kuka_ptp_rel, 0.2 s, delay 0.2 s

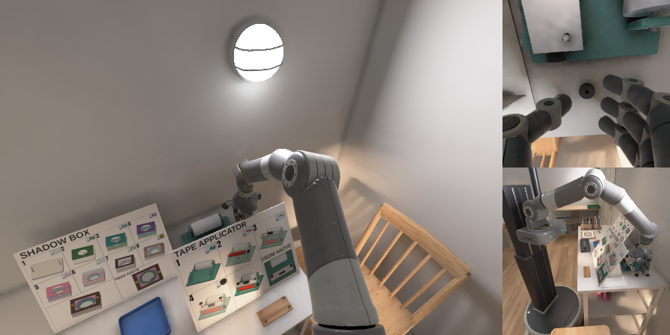R joints -1 65 23 72 -42 56 -6, 707 168 63, 0 1 -100, 93 36 0, 36, tips 0 -31 176, 30 28 178, 0 29 178, -30 29 178. Torso joints 857. Base. Camera 25 155 936, 77 -1 -64, -1 -100 0

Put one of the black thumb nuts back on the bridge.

PTP_REL {A1 -0.70, A2 1.79, A3 -0.85, A4 -1.03, A5 -0.12, A6 -0.90, A7 1.03}
GRIP(35.8)
